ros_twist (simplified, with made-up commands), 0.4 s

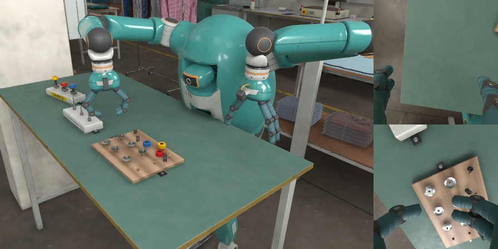R 533 -43 110, -2 1 -100, -88 48 2, 41, tips 0 -29 130, 12 30 131, -12 30 131. L 352 361 139, 0 0 -100, 0 -100 0, 126, tips 0 75 145, 12 -74 147, -12 -74 147. Camera 1068 763 531, -67 -60 -43, -67 74 2

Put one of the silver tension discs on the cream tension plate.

right_twist: {linear: {x: 0.031, y: 0.002, z: -0.116}, angular: {x: 0.00, y: -0.03, z: -0.63}}
right_gripper: {position: 0.036}
right_thumb: {thumb_x: 0.000, thumb_y: 0.013, thumb_z: 0.000}
right_index: {index_x: 0.000, index_y: -0.007, index_z: 0.000}
right_middle: {middle_x: 0.000, middle_y: -0.007, middle_z: 0.000}
left_twist: {linear: {x: 0.000, y: 0.000, z: 0.000}, angular: {x: 0.00, y: 0.00, z: 0.00}}
left_gripper: {position: 0.126}
left_thumb: {thumb_x: 0.000, thumb_y: 0.000, thumb_z: 0.000}
left_index: {index_x: 0.000, index_y: 0.000, index_z: 0.000}
left_middle: {middle_x: 0.000, middle_y: 0.000, middle_z: 0.000}
